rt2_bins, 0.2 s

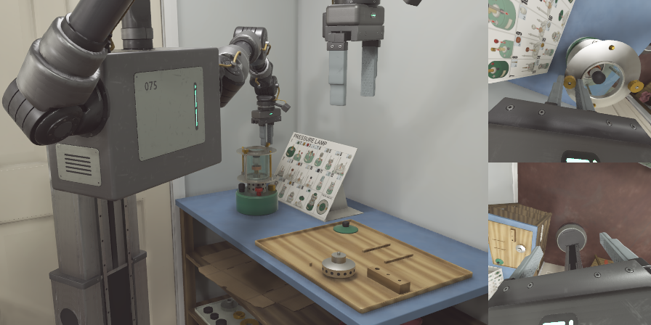R 555 -103 554, 0 0 -100, 0 -100 0, 110. L -136 865 247, 0 0 -100, -27 -96 0, 23. Base. Camera 832 -853 639, -51 83 -23, 85 52 -2

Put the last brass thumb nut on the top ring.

0 128 128 128 128 128 128 0 128 128 130 128 128 139 211 128 128 128
